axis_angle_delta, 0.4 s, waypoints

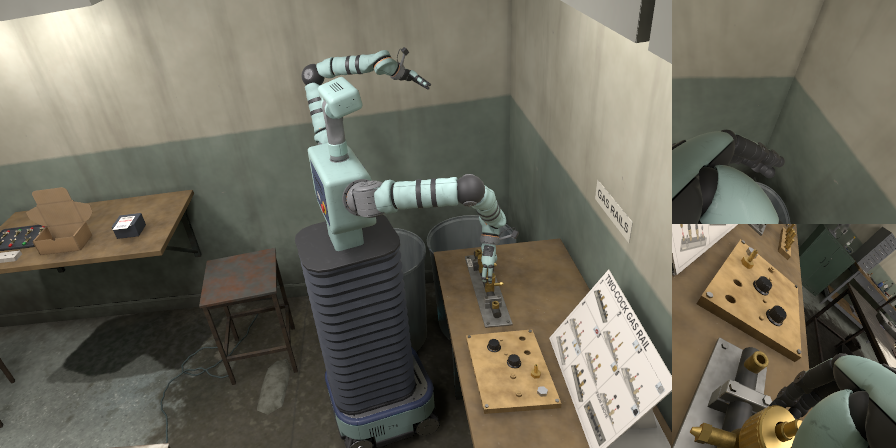R 393 -331 80, 0 0 -100, -65 -76 0, 31, tips 12 15 105, 19 58 106, 3 59 105. L 427 237 598, 65 -54 -53, -41 -84 36, 81, tips 13 10 103, 18 -89 104, 3 -89 105. Base. Camera -292 -1665 1287, 12 84 -53, 96 -24 -16

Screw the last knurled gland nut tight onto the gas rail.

right position: -0.2 0.1 0.0; rotation: 0.00 0.01 -1.00 50.3; gripper: 1.6; thumb: 0.3 2.7 -0.8; index: -0.2 -2.1 -0.7; middle: 0.0 -0.9 -0.3
left position: 0.0 0.0 0.0
base: 0.0 0.0 0.0
